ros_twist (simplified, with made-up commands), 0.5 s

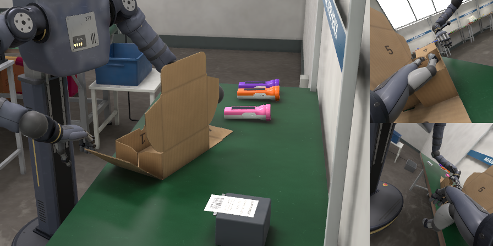R 326 -250 807, -6 29 -95, -5 95 30, 50, tips 15 14 124, 21 79 125, 4 80 125, -12 80 122, -28 82 110. L 444 56 778, -17 -49 -85, -19 87 -46, 43, tips 66 -90 63, 27 -143 97, 4 -154 102, -17 -145 97, -39 -125 83. Base. Camera 1456 -1183 1478, -57 73 -37, 79 61 -1

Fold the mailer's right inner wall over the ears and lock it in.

right_twist: {linear: {x: 0.074, y: -0.200, z: -0.021}, angular: {x: -0.03, y: -0.02, z: 0.01}}
right_gripper: {position: 0.050}
right_thumb: {thumb_x: 0.000, thumb_y: 0.000, thumb_z: 0.000}
right_index: {index_x: 0.000, index_y: 0.000, index_z: 0.000}
right_middle: {middle_x: 0.000, middle_y: 0.000, middle_z: 0.000}
right_ring: {ring_x: 0.000, ring_y: 0.000, ring_z: 0.000}
right_little: {little_x: 0.000, little_y: 0.000, little_z: 0.000}
left_twist: {linear: {x: 0.000, y: 0.000, z: 0.000}, angular: {x: 0.00, y: 0.00, z: 0.00}}
left_gripper: {position: 0.042}
left_thumb: {thumb_x: -0.001, thumb_y: -0.004, thumb_z: -0.006}
left_index: {index_x: 0.000, index_y: 0.000, index_z: 0.000}
left_middle: {middle_x: 0.000, middle_y: 0.000, middle_z: 0.000}
left_ring: {ring_x: 0.000, ring_y: 0.000, ring_z: 0.000}
left_little: {little_x: 0.000, little_y: 0.000, little_z: 0.000}
cmd_vel: {linear: {x: 0.000, y: 0.000}, angular: {z: 0.000}}
